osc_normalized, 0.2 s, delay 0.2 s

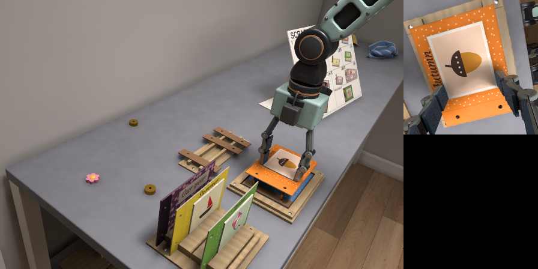R 409 -48 67, 0 0 -100, -100 0 0, 75. Camera 223 599 519, 45 -72 -53, -80 -59 11

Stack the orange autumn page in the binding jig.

[0.001, 0.003, -0.027, 0.000, 0.000, 0.000, 0.05]
